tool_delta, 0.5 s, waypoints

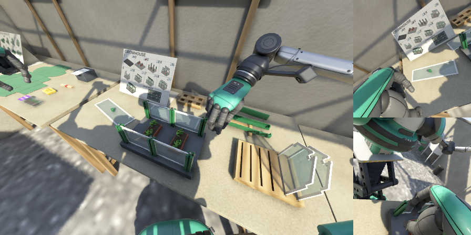R 133 264 233, -5 99 -12, -82 -11 -56, 14, tips 15 32 124, 24 61 126, 6 61 125, -10 40 66, -22 39 60. L -484 179 332, 0 100 0, -25 0 -97, 19, tips 15 -23 124, 15 -70 125, 7 -44 74, -10 -40 66, -21 -39 59. Base. Head -6 37. Camera 496, 1 70 72, 100 -1 0

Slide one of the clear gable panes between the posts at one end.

R601367493488511569501t500500500i500500500m500500500r500500499l501500500 L500500500500500500499t500500499i500500500m500500500r500500500l501501500 B500500500 E501500
